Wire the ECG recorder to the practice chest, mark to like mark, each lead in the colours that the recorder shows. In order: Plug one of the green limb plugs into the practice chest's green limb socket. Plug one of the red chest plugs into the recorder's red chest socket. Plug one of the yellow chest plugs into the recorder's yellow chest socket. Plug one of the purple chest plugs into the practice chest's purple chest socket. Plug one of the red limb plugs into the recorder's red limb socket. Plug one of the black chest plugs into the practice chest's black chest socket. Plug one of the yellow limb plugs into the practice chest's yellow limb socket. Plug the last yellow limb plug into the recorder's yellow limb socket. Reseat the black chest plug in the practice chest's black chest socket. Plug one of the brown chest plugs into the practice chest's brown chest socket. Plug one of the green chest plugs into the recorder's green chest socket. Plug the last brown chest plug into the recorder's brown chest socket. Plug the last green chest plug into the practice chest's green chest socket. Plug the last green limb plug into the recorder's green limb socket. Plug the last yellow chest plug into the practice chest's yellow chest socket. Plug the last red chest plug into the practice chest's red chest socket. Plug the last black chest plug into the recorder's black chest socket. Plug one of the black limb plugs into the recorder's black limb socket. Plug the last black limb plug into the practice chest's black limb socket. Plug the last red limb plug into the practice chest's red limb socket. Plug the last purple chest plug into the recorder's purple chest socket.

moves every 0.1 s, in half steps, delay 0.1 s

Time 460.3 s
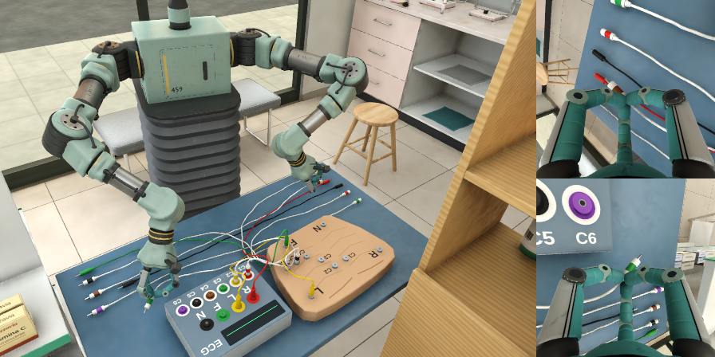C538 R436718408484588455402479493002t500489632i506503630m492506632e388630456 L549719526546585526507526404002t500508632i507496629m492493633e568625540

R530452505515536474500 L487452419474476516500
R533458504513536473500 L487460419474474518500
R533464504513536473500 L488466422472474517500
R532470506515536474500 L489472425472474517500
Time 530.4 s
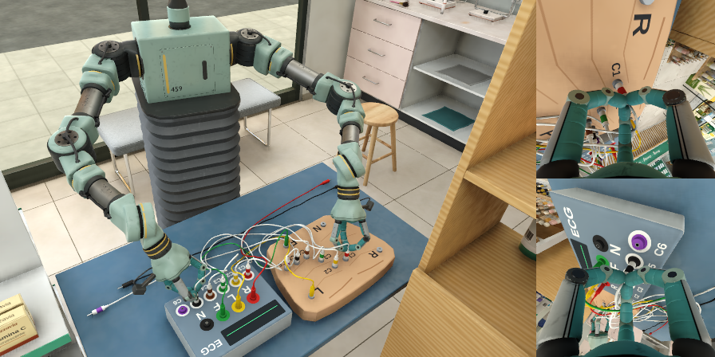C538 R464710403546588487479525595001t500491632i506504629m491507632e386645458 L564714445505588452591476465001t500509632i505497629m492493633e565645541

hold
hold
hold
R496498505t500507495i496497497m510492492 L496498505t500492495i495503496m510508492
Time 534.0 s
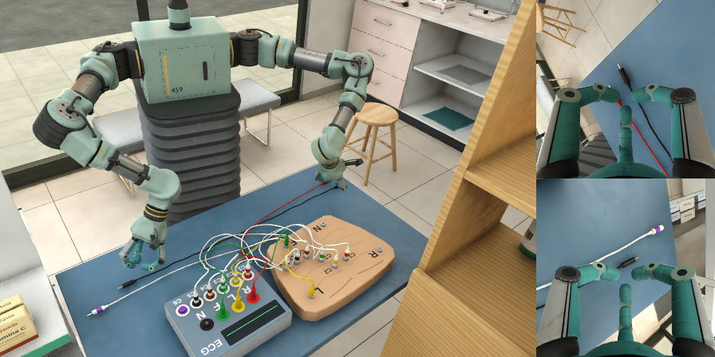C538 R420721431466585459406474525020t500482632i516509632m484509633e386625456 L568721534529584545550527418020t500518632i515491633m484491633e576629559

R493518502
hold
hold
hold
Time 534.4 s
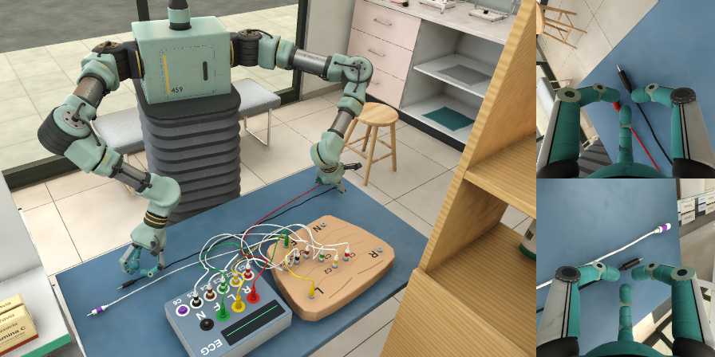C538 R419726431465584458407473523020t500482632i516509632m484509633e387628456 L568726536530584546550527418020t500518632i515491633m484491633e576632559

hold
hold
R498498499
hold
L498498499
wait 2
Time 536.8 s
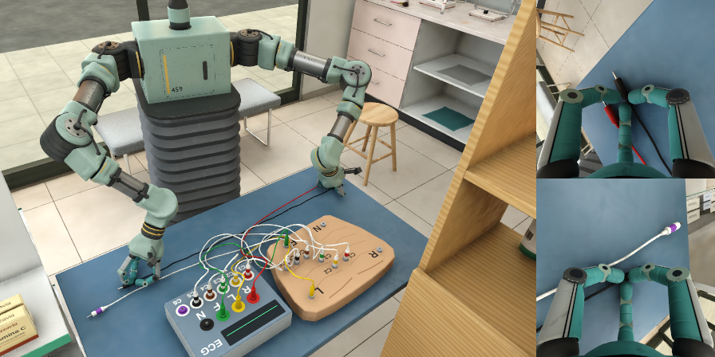C538 R417732428465584458407474525009t500489633i512506632m489507633e386634456 L571732539531584544547527416011t500513633i513491633m490494633e576636560

Rt500502497i494497497m506495496 Lt500495498m504503496
Lt500496498m503503498
R495502502t500502498 L499500504
R495498502 L499496504
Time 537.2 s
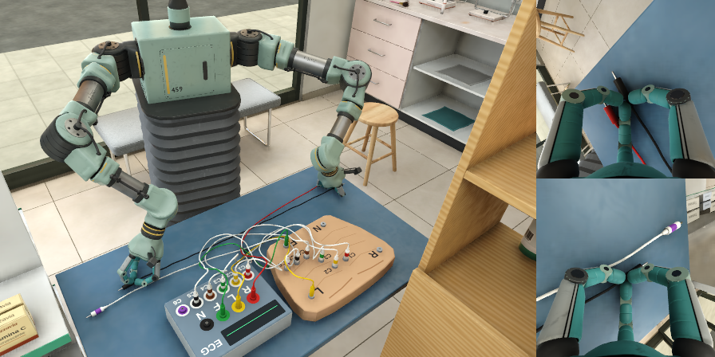C538 R417732428465584458407473525006t500490632i510505630m490506632e386634456 L571733539531584544547526416007t500513633i509494630m492494632e576636560

R496490500 L499486504
R495480502t500504498i497498500m505496497 L499476504t500496498m503503497
R497470503t500504497i497498499m506496496 L497466503t500496498i498502499m504503496
R499462504t500505497i497498499m507496496 L495460502t500495498i497502499m505503496
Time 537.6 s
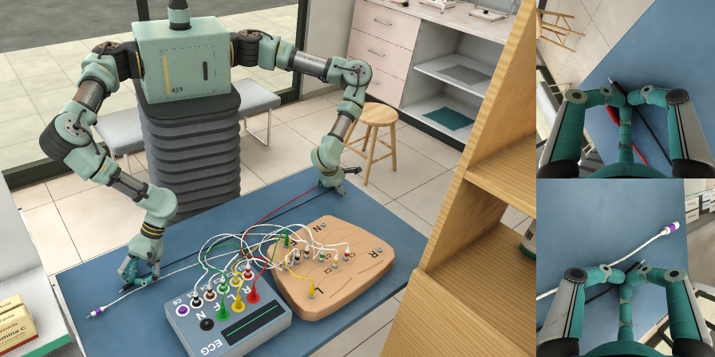C538 R416731428465584459407473525004t500490632i507504629m491506632e386633456 L571731539531584544547527416004t500511632i507496629m491495632e576635561

R500460504t500506496i497498498m508495494 L494460500t500495497m506504495
R502462507 L495464496t500497498m505504496
R502470505 L495472496t500497499i500500501
Lt500497498i499501500
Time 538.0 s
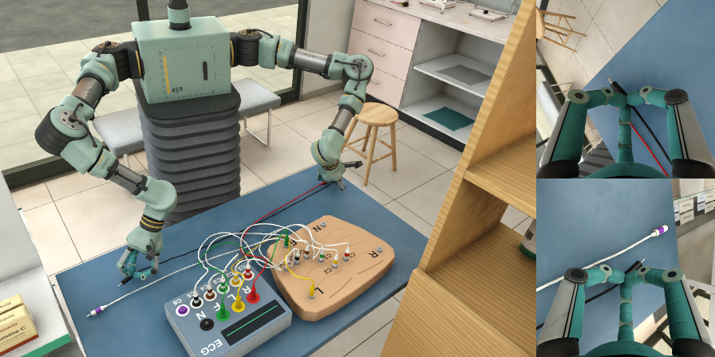C538 R417725429465584458407473525002t500491632i506503629m492506632e385628456 L570725539531584544547527416002t500510632i506497629m492494632e577631562

Lt500496498i498501499m507505495
Lt500496497i497501498
L497496501t500495497i497502498
hold
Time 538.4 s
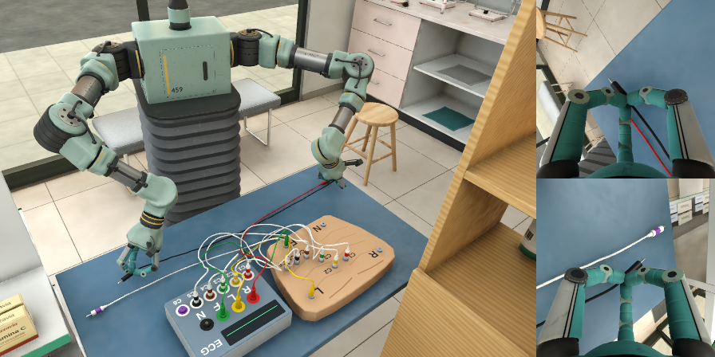C538 R417723429465584459407473525002t500491632i506503629m492506632e385627456 L570723539531584545547527416002t500510632i506497629m492494632e577630562

R503488499501502498500 L497490497
R509470493500504496500 L495478491498500499500
R519452484500512489500 L492466482494496500500
R528442477502520479500 L489454472488492502500
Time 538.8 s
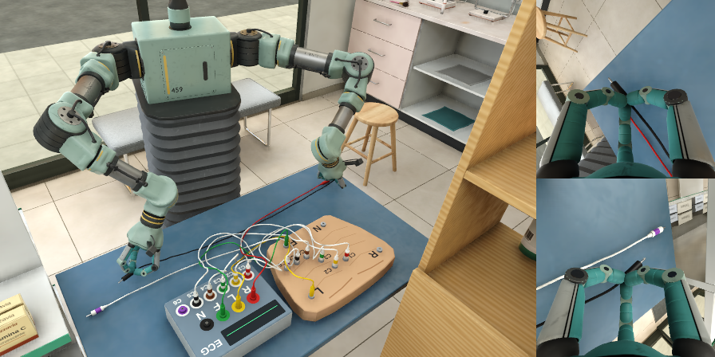C538 R418722429465584459407474525002t500491632i506503629m492506632e385626456 L570722538531584544547527416002t500510632i506497629m492494632e577630562

R538440470505528472500 L489450463481488505500
R541444467506530468500 L485450456476486508500
R539454466504532467500 L484454453474484507500
R539460466504532467500 L482460452471482508500
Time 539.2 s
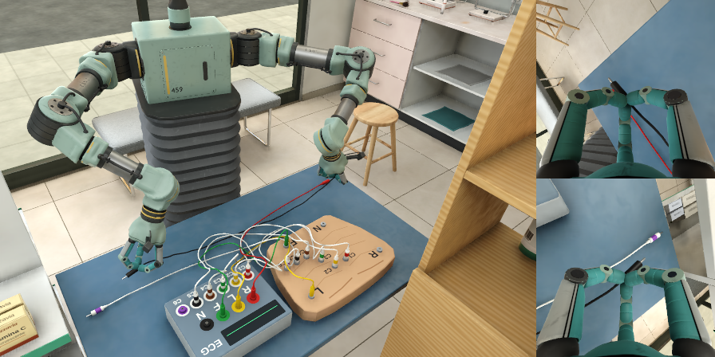C538 R424712424472589465409486538001t500491632i506503629m492506632e382622456 L568715532526589538551520417001t500510632i506497629m492494632e578626565

R538468468504534467500 L484468453471482508500
R538472470504534467500 L484472453471482508500
R537476472504532467500 L485476455471482508500
R536478469502532467500 L485478456471482508500
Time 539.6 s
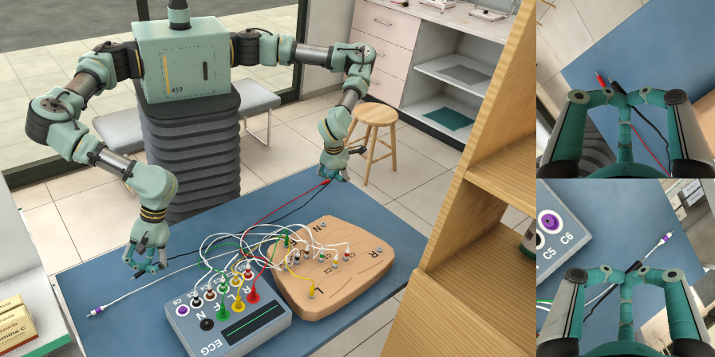C538 R432707418483595472417501556001t500491632i506503629m492506632e380622456 L565709523519595524559509420001t500510632i506497629m492494632e579625568

R536480469502532467500 L485482456469482507500
R535484471504534467500 L485484457472482506500e502502507
R535484471504534467500 L485484457472484506500
R535486471504532467500 L485484457471484508500
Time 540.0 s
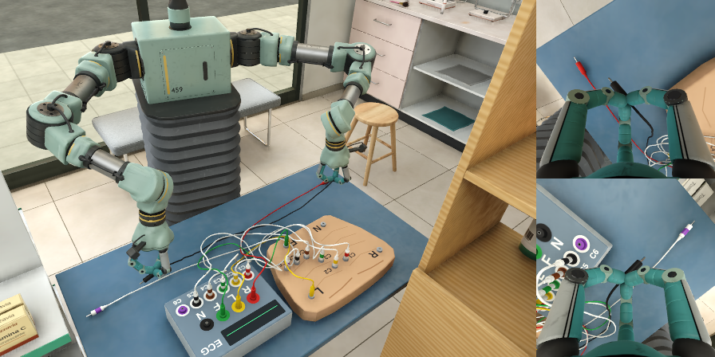C538 R439704413497597477431515571001t500491632i506503629m492506632e379625456 L563707515513599509568498426001t500510632i506497629m492494632e579625572

R535486471504532467500 L485486457469482507500
R535488471502532467500 L485488457469482507500
R537488472504532467500 L485488456469482507500
R537488472502532467500 L483490455471484508500
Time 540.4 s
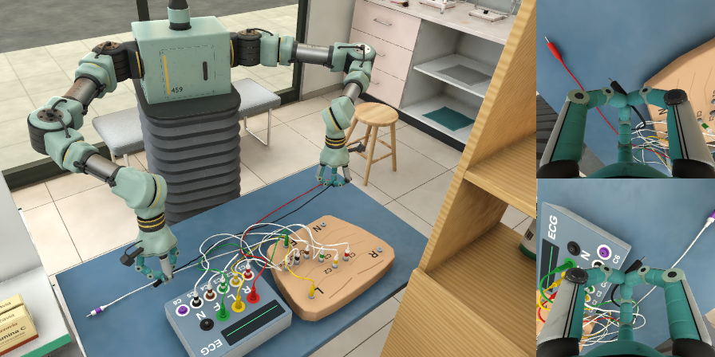C538 R446702408512597478450524583001t500491632i506503629m492506632e379629456 L560705506508599493575489435001t500510632i506497629m492494632e580626574

R540490470504534467500 L482490452471482508500
R540490469504534467500 L482490452471482508500
R543492467504532467500 L481492450471482508500
R544492466502532467500 L481492445469484507500
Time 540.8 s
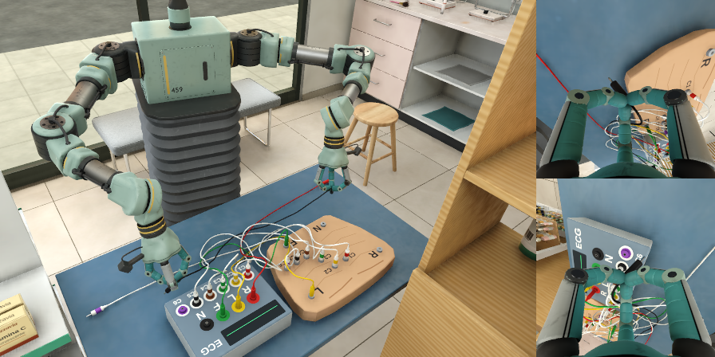C538 R453700402526594477473530592001t500491632i506503629m492506632e381634457 L558703497505597477582482446001t500510632i506497629m492494632e580629575

R546494465502532468500 L479494440469484507500
R551494462504534467500 L476496435472484506500
R559496459504530469500 L477502433476486506500
R564502452502528473500 L480508436483490504500
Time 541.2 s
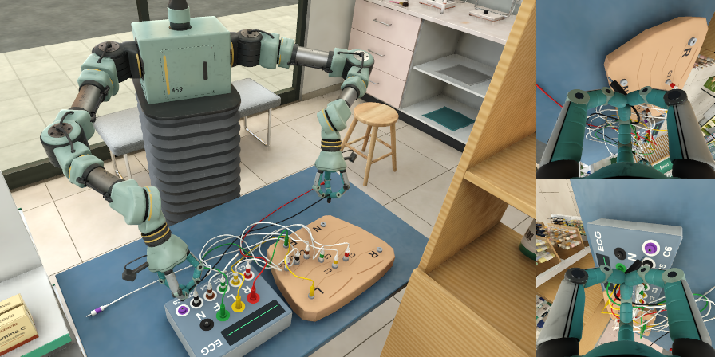C538 R462699395538588473497530595001t500491632i506503629m492506632e386639457 L555703487504592461588478458001t500510632i506497629m492494632e579632573

R561512455501520481500 L483514450490494503500e489514453
R548520465500512489500 L488518465
R529522481 L490516481
R511510494499502497500 L494510493498500499500
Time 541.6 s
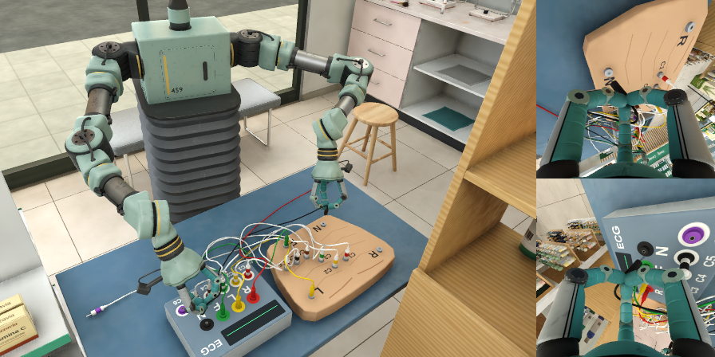C538 R473701387546583469514528595001t500491632i506503629m492506632e399643458 L552705477504589454590477464001t500510632i506497629m492494632e577635566

R500502500
hold
hold
hold
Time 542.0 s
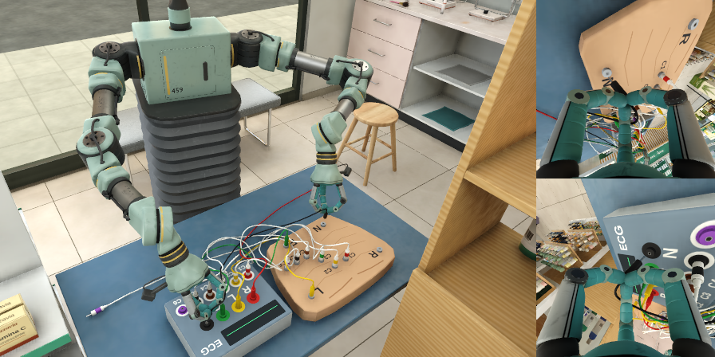C538 R475703386546583468515528595001t500491632i506503629m492506632e403644459 L551707476505588453590476464001t500510632i506497629m492494632e577636565

hold
hold
R497496507
L497496501
R495496507
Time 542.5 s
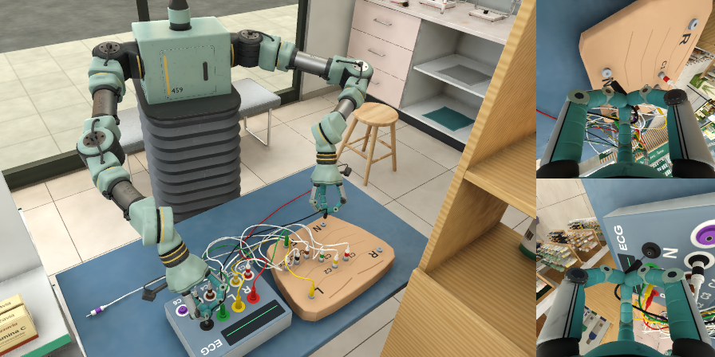C538 R475703386546583468515528595001t500491632i506503629m492506632e403645459 L551707476505588453590476464001t500510632i506497629m492494632e577636565

hold
R496496505
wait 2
R487498506 L500502504
R480502507 L503506508
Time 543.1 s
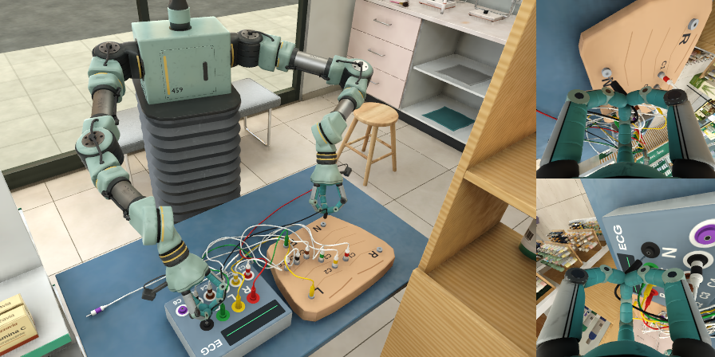C538 R475703386546583468515528595001t500491632i506503629m492506632e403645459 L551707475505588454590476464001t500510632i506497629m492494632e577636565

R484508507 L502512505
R495510507 L496512499
R506508507 L492510493
R509508506 L492508493
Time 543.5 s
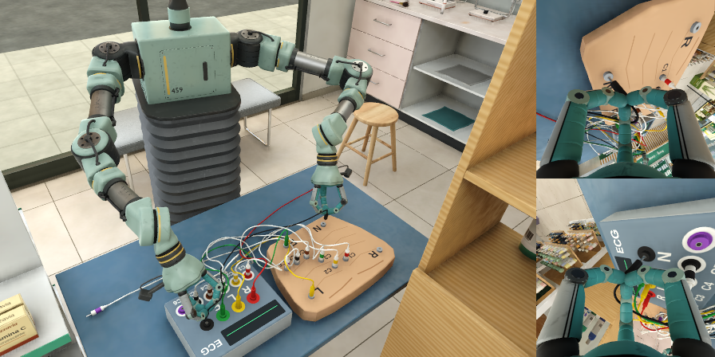C538 R473705386546583468515528595001t500491632i506503629m492506632e400646459 L552709476505588454590476464001t500510632i506497629m492494632e577637566

R505506504 L493508495
R501506503 L494506498
R492502503 L498504506
R485502505 L503500510
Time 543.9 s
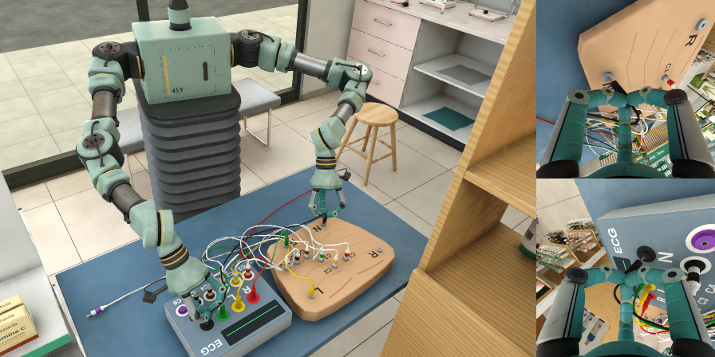C538 R475707387546583468515528595001t500491632i506503629m492506632e402646460 L551711475505588454590476464001t500510632i506497629m492494632e576639564

R483502506 L501500513
R486502507t500506496i496497498m508494494 L499500513
R488504508t500507496i495497497m509494493 L497500512
R487504510t500508495i494496496m510493492 L497502512t500494497i496502498m508506494
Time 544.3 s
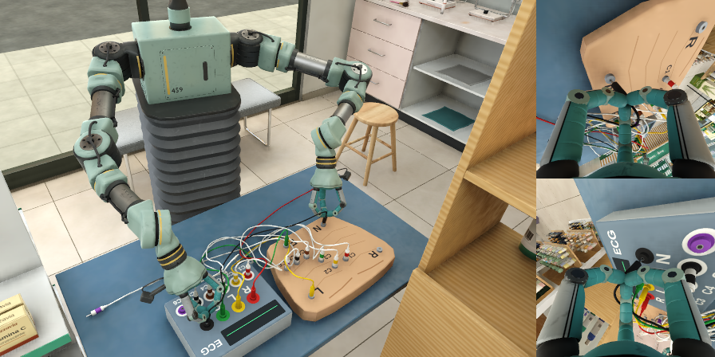C538 R473706387546583468515528595001t500491632i506503629m492506632e401647459 L552711476505588453590476464001t500510632i506497629m492494632e577639565

R489504513m511493492 L497500514t500493496i495503497m509507493
R489500513 L496500516t500492495i494503496m510507492
R489500511 L497500514
L498500510
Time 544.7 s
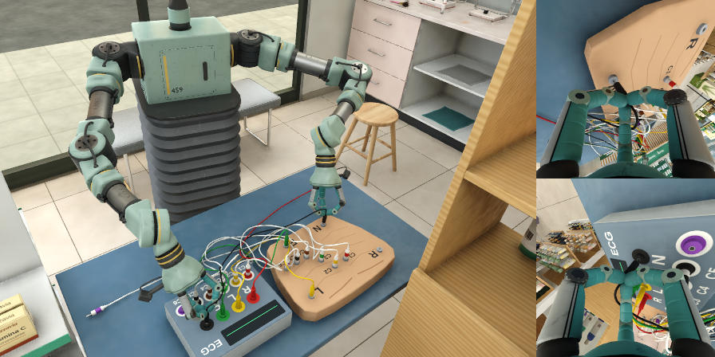C538 R472707388546583468515528595001t500491632i505503630m492506633e398647459 L551711478505588453590476464001t500509632i505497630m492494632e577639567

L498500506i494504495
hold
hold
hold
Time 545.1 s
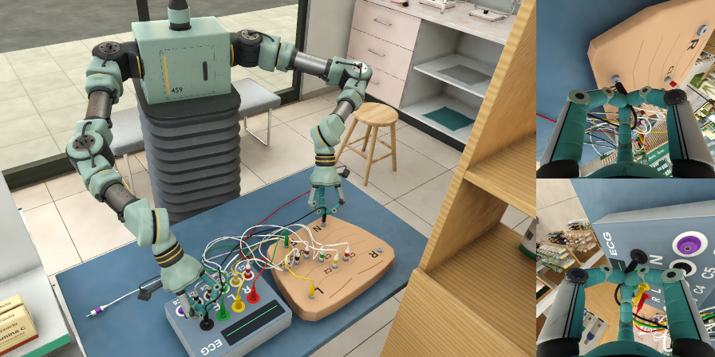C538 R471707388546583468515528595001t500491632i505503630m492506633e397647459 L551711479505588453590476464001t500509632i505497630m492494632e577639568

hold
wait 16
R496506505 L499506504
R496512505 L499512504
R496520505 L499518504
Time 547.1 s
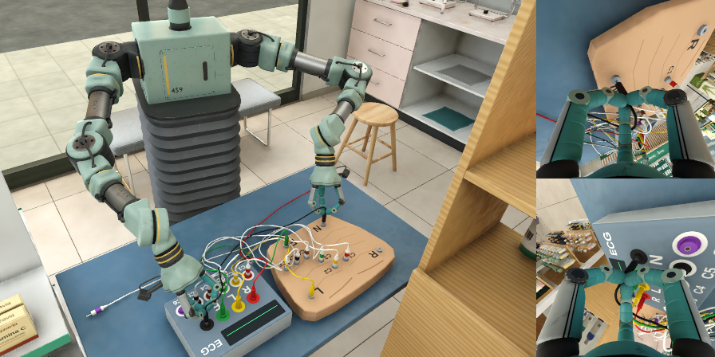C538 R471707388547583468515528595001t500491632i505503630m492506633e396647459 L551711479505588453590476464001t500509632i505497629m492494632e577639568

R497526503 L499524502
R497524503 L499526502
R497528503 L499528502
R497530503 L499530504
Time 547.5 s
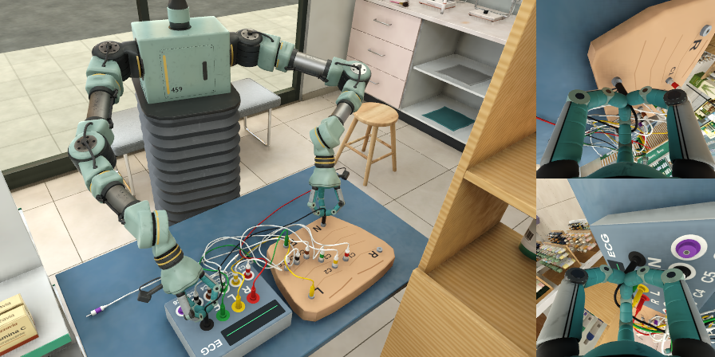C538 R471709389547582468515529595001t500491632i505503629m491506633e397648459 L551713479505588452590475464002t500510632i505497629m491494632e577640568

R499532502 L499530502
L501530503
R497522503 L499520502
R496512505 L499510504
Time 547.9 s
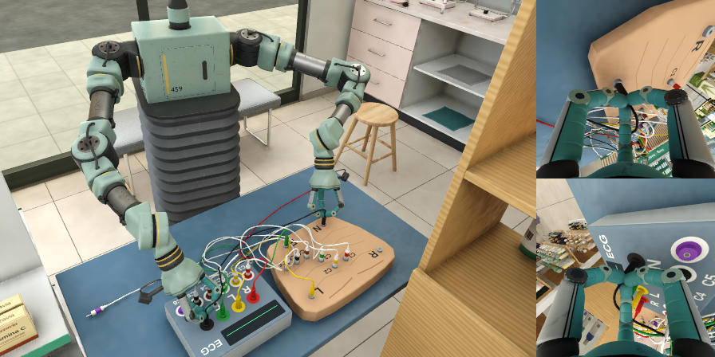C538 R472710389547582468515529595001t500490632i505503629m491506632e399649460 L551714479505588452590475464002t500510631i505497629m491494632e577641567

R494500504 L499498504
R494498504 L499496504
hold
hold
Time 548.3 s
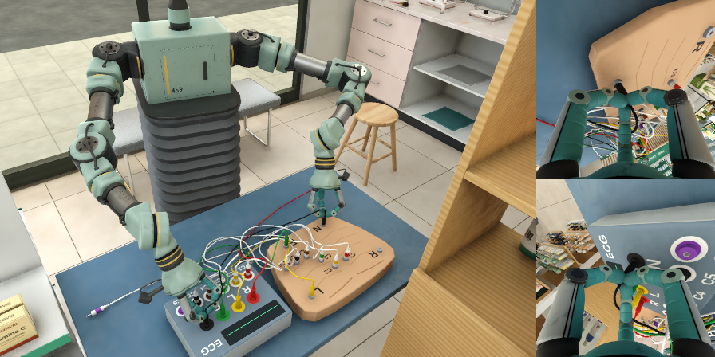C538 R471710388546583468515528595001t500491632i505503629m491506633e398649460 L551714479504588453590476464002t500510632i505497629m491494632e577640567

hold
R496496505t500507495i495497496m510493492 L497496503t500493496i495503497m510507493
R497494503t500501498i501500500m503497496 Lt500499498i501499500m503503497
R497492503t500494500i508504502m496501499 L497492501t500506500i508495502m496499499
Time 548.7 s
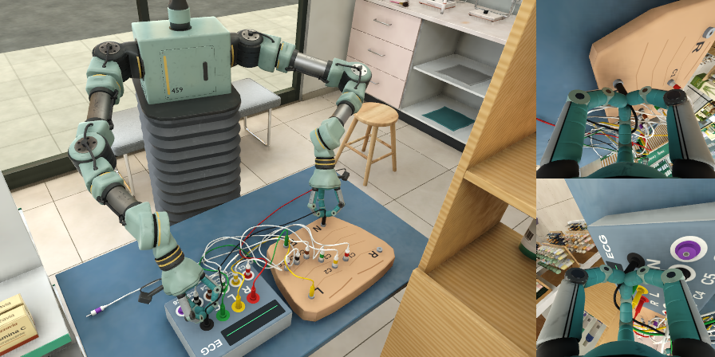C538 R471710389546583468515528595001t500491632i505503630m491506633e397649459 L551713479505588453590476464001t500509632i505497630m492494633e577640568

R496490505t500491501i510506503m493503500 L497490501t500508500i510494503m493497500
R493486506t500491501m492503501 L498486506t500509501m492497501
R490480509t500496500m493503501 L496482509t500504501
R480470513m495502500 L497472518m498499500
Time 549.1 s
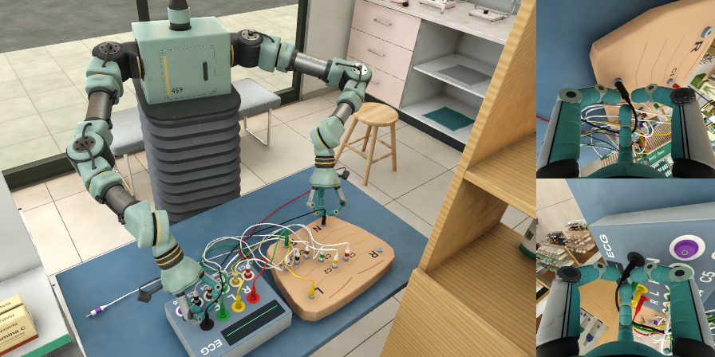C538 R471709389546583468515528595018t500482633i514508632m485508633e396648459 L551712479505588454590476464019t500518632i514492632m485492632e577640568

R467460519499498502500m497502500 L497464529
R444456527500494506500i501500500 L498458549503502499500e509470532
R427458533499488513500m501500500 L498458566508506497500
R418468534500482522500m502499500 L499466573518514492500
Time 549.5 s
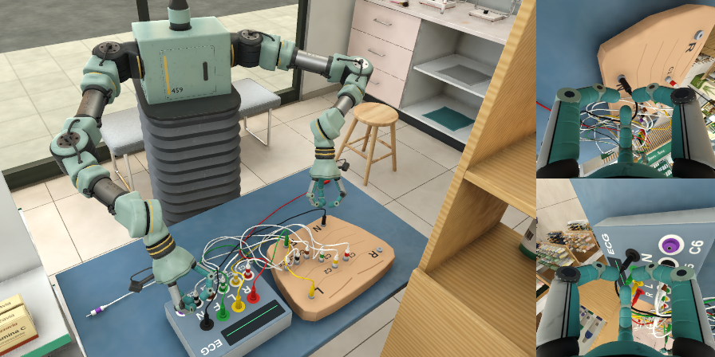C538 R465703392545584469512529595022t500482632i515509633m482510633e388645458 L551707485505589454590476463020t500518633i515491632m484491632e578637572

R421480531502474529500 L500478575525520491500
R428492525501470535500m502499500 L503488570530526488500
R434498521501468537500 L505496564530526488500
R441502520501468537500 L503500557530526488500
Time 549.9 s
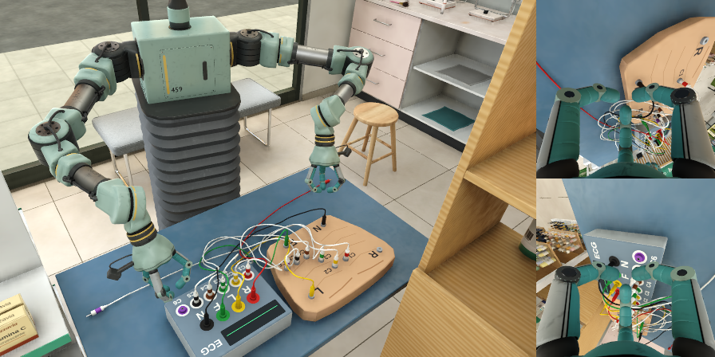C538 R451700397534590475493529595021t500482632i516509633m484509632e378638457 L552703498505594466583477450020t500518633i515491632m484491632e580631578

R443504520501468537500 L502502555530526488500
R445506519501470537500 L501504552531526486500
R447508520501470537500 L502504550531526486500
R450508517501470537500 L502506548531526486500
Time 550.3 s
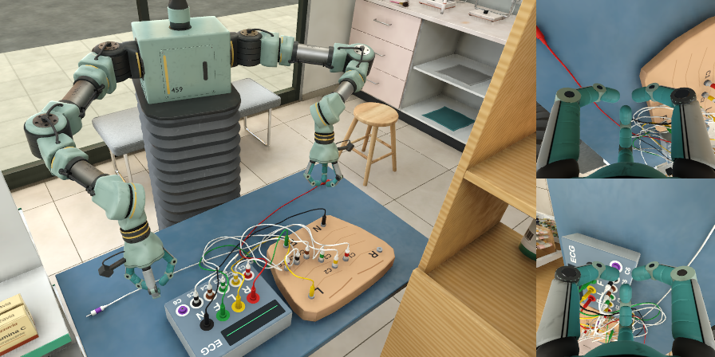C538 R441701400518596480469525592020t500482632i516509633m485509632e377633457 L553704507508598483573482434020t500518633i515491632m484491632e580629578

R452510518501468537500 L501506546530526488500
R452510518499468536500 L501508546530526488500
R453512520499468536500 L501510548531526486500
R452512518499468536500 L501510548531526486500
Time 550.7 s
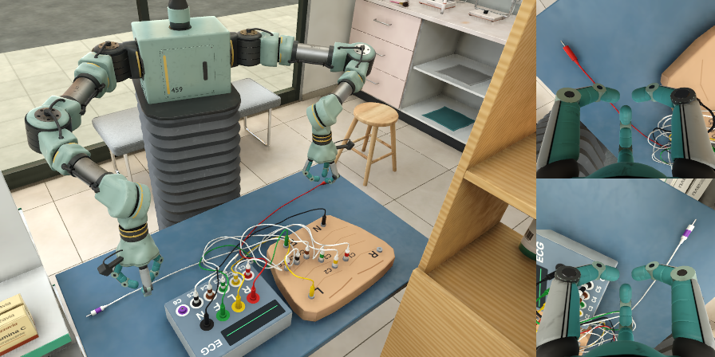C538 R433703403500598481448516584020t500482632i516509633m485509632e378629456 L554706516514599499560491421020t500518633i515491632m484491632e580627575

R454516518501468537500 L499510547531526486500
R452518518501470537500 L501512548530526488500e493488458
R451520520501470537500 L501516546530526488500
R450522519499470536500 L502520548531524486500
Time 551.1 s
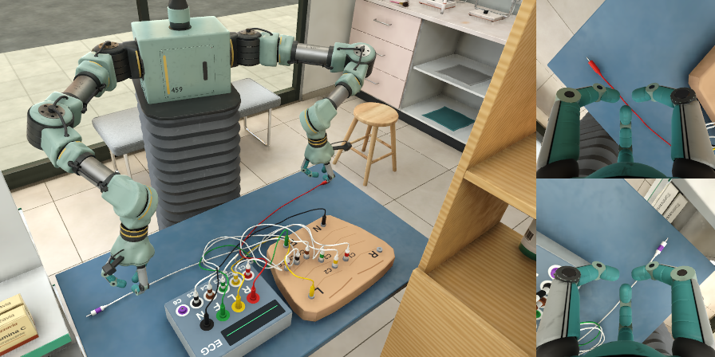C538 R424706406483596479431503572020t500482632i516509633m485509632e379626456 L554709524523596514546502411020t500518633i515491632m484491632e579625570

R448524518499470536500 L500522549531526486500
R447530520499468536500 L501528552531526486500
R447540520501468537500 L501536552530526488500
R445552519501470535500 L504548551528524489500
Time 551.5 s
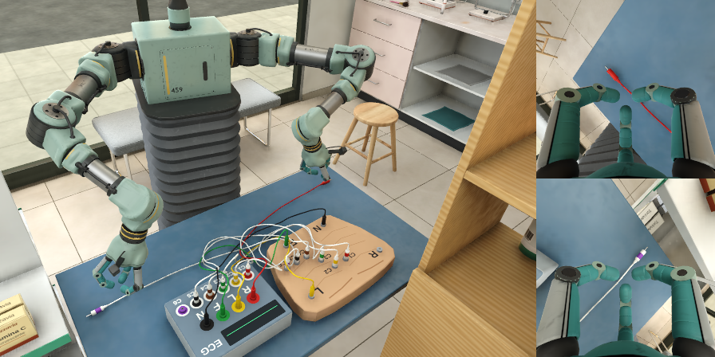C538 R415711408467591474420487558020t500482632i516509633m485509632e380625456 L555713533533590527533516407020t500518633i515491632m484491632e577625563

R447562515500474532500 L506558545523520490500
R455564510500482522500 L507558537516514493500
R470558505 L506550524
R482538502 L504530512
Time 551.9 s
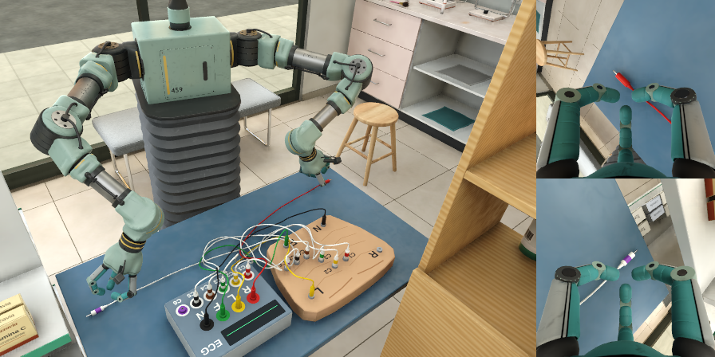C538 R406722410456584469416473546020t500482632i516509633m485509632e382629456 L556723540541584535524527407020t500518633i515491632m484491632e575630556

hold
hold
L499498502
hold
hold
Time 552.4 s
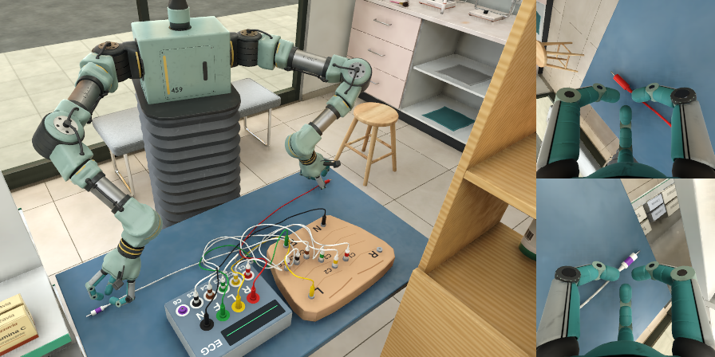C538 R405725410456584468415472546020t500482632i516509633m485509632e382633456 L557726541541584535523527407020t500518633i515491632m484491632e575632556

hold
R500498500
hold
R500498500
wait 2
R491512496498494499500t500501500i498499499m502499499 L507512509501504498500t500498499i499501499m501501499
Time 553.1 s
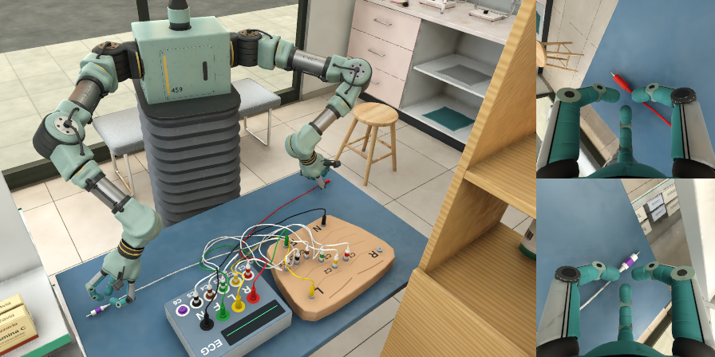C538 R405725410456584469416472546020t500482632i516509633m485509632e382633456 L557726541541584535523527407020t500518633i515491632m484491632e575632556

R483526489498490499500t500504498i495497497m505497497 L514524514501508498500t500495497i495503497m505503497
R477534487t500501499i498499499m502499499 L517532517t500498499i498501499m502501499
R480530490t500504498i495497497m505497497 L515528512t500496498i495503497m505502497
R489522496500498500500t500500501i499500500m500500501 L509522510t500502502i502499502m498499502
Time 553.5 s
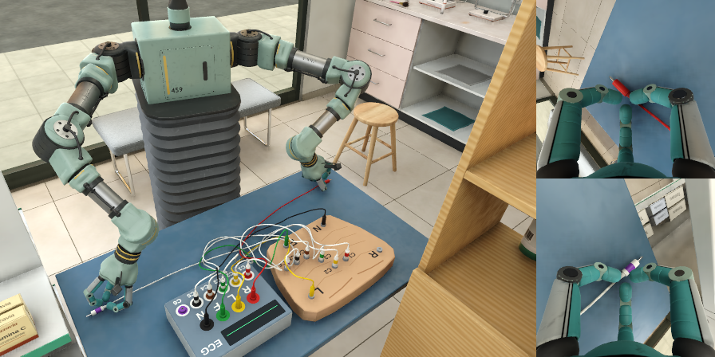C538 R403730408457584466414473542014t500484631i513507631m488507631e381636457 L559730543543584534520527406013t500515631i512493631m487493631e575634557

R494516500t500503499i496498498m504498498 L504516506t500499500i498501500m502501500
R498508499t500499502i503502503m497502503 L499510502t500502502i503499503m498499503
R499504502i503502502 Lt500501501
Rt500497502 Li502499501
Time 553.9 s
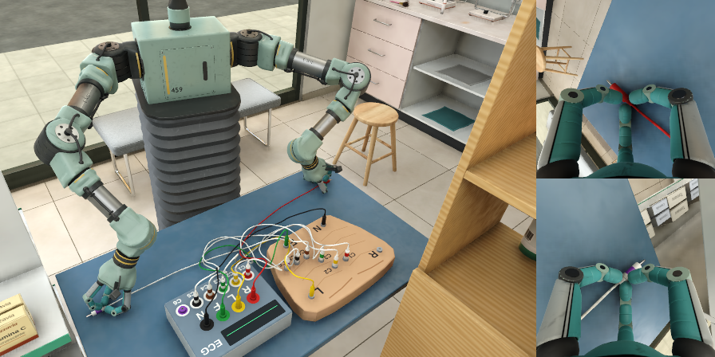C538 R402732407457584466413473542011t500486631i511507631m489507631e381638457 L560732544543584533520527406013t500514632i512493632m488492631e575636558

Rt500497502m497501502 Lt500502501m497500501
Rm496501502 Lm497499502
Rt500503501i497498500m501498501 Lt500497501i496502500m501502501
Rt500504501i496497500m503498501 Lt500496501m502502501
Rt500505500 Lt500496501i499500500m503503501
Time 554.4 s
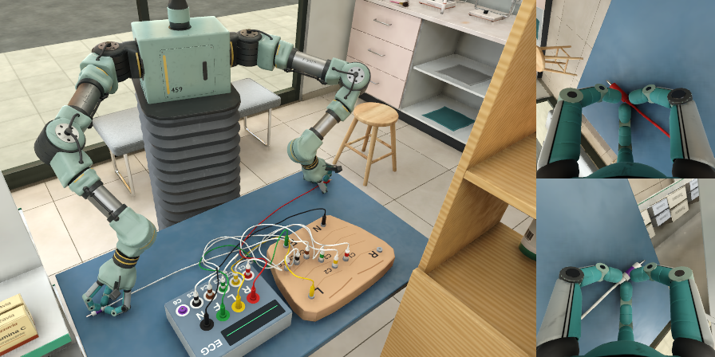C538 R402732407458584466413473542012t500487632i512507632m489508632e381638457 L560732544543584533520527406012t500513632i513493633m489492632e575636558

Rt500505500i501500500m504497500 Lt500495500m504503500
Rt500502499i498499499m502498498 Lt500501500i501500500m504503500
Rt500503497i495497497m504496495 Lt500498498i497502498m502503497
Lt500497498i494504497m503504496
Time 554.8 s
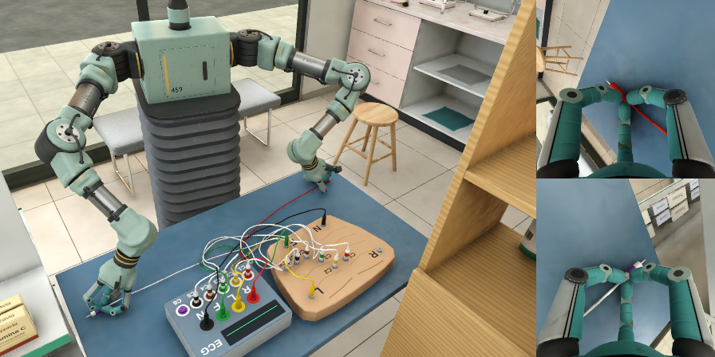C538 R402732407457584466413473542008t500490633i512507632m491507633e381638457 L560733544543584533520527406008t500510633i513492632m492493633e575636558

R497498503t500502498m503496497 L501498503t500497498i494503497
R497492503i498499500m503497498 L499492504
R497482503 L499482504i498501500
R497472503t500503498m504497497 L499472504m504503497
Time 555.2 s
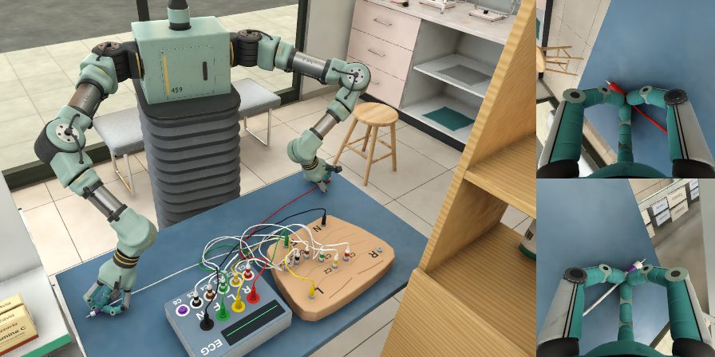C538 R402732407457584466413473542005t500490632i509505630m491506632e381638457 L560732544543584533520527406005t500510632i509495630m492494632e575636558

R499462504t500504497i498499500m505496496 L497462501t500496497i498501499m505504496
R500458504t500505497i497499499m506496496 L496460500i497502499m506504496
R504462506i495497497m507495495 L493462497t500495497i496502498m506505495
R504466506t500505497 L493466497t500495497i497502498m506505495
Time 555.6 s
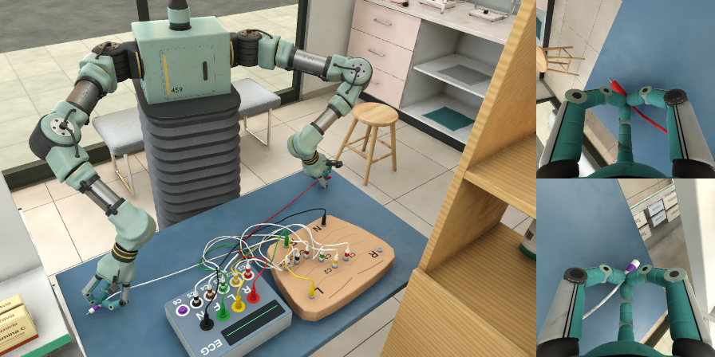C538 R402726407457584466413473542003t500491632i507504630m492506632e380634457 L560727544543584533520527406002t500509632i507496629m492494632e576633559

R502478505t500505497i497498498 L494476498
hold
hold
hold
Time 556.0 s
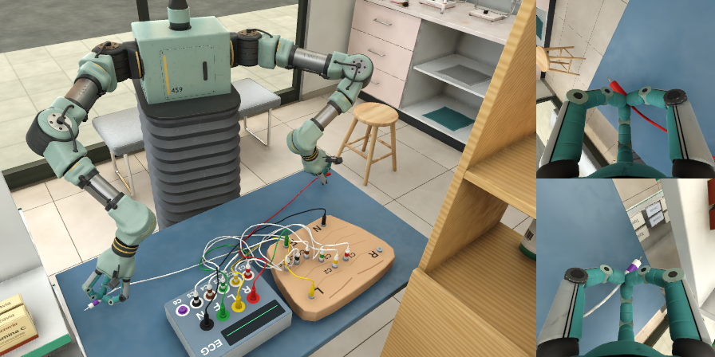C538 R403723408457584466413473542002t500491632i506504629m492506632e379631456 L559723543543584533520527406002t500509632i507496629m492494632e576630559

R506480500501502496500 L503482488
R513464499501506492500 L509466471496496500500
R526444495502512484500 L517450446490490505500
R533438494505518476500 L523444432482484508500
R540438492507522471500 L527446416474478511500
